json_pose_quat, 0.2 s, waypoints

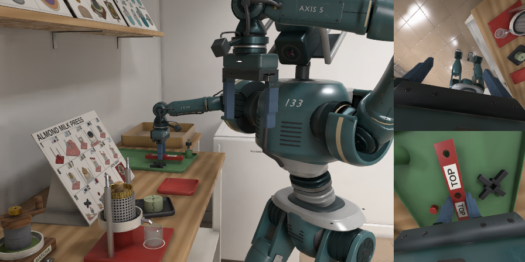R 131 -691 31, 1 0 -100, 71 71 1, 28. L 375 181 362, 0 0 -100, 0 -100 0, 110. Base. Camera 843 736 491, -52 -83 -21, -85 53 0
{"right": {"position": [0.131, -0.691, 0.031], "rotation": [0.006, 0.382, 0.924, 0.003], "gripper": 0.028}, "left": {"position": [0.375, 0.181, 0.362], "rotation": [0.000, -1.000, -0.001, 0.000], "gripper": 0.110}, "base": [0.000, 0.000, 0.000]}

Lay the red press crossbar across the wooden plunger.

{"right": {"position": [0.155, -0.661, 0.057], "rotation": [0.006, 0.333, 0.943, 0.003], "gripper": 0.020}, "left": {"position": [0.376, 0.182, 0.362]}}
